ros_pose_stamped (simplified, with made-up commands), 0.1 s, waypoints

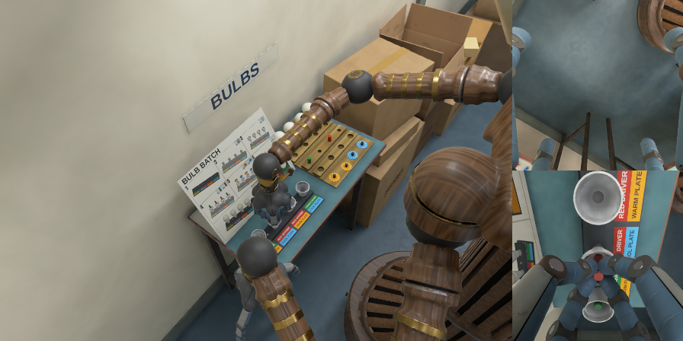R 554 261 93, 0 0 -100, -72 69 0, 10, tips 0 -13 178, 15 0 179, 0 17 178, -15 0 179. L 318 538 261, 0 0 -100, 0 -100 0, 195, tips 0 110 179, 110 0 179, 0 -110 179, -110 0 179. Base. Camera 52 723 1219, 48 -40 -78, -74 -66 -11
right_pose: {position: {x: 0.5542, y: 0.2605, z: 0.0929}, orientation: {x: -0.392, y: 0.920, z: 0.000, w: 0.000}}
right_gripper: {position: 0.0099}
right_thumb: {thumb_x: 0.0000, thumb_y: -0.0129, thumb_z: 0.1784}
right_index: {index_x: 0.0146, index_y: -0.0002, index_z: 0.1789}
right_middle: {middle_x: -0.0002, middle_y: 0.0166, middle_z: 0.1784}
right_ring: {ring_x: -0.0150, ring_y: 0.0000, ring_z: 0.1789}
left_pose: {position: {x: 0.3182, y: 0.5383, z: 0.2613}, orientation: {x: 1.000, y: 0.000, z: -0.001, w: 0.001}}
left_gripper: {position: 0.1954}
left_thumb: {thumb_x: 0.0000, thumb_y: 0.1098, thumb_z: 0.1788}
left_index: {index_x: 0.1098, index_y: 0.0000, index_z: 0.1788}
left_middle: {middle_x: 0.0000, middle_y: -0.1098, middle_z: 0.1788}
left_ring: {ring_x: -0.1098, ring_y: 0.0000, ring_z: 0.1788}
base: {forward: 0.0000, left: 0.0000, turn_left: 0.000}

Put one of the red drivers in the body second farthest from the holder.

right_pose: {position: {x: 0.5538, y: 0.2605, z: 0.0884}, orientation: {x: -0.392, y: 0.920, z: -0.001, w: -0.002}}
right_gripper: {position: 0.0000}
right_thumb: {thumb_x: 0.0000, thumb_y: -0.0049, thumb_z: 0.1744}
right_index: {index_x: 0.0021, index_y: -0.0003, index_z: 0.1718}
right_middle: {middle_x: -0.0004, middle_y: 0.0060, middle_z: 0.1726}
right_ring: {ring_x: -0.0041, ring_y: 0.0007, ring_z: 0.1733}
left_pose: {position: {x: 0.3181, y: 0.5379, z: 0.2616}, orientation: {x: 1.000, y: 0.000, z: -0.001, w: 0.000}}
base: {forward: 0.0000, left: -0.0002, turn_left: 0.000}
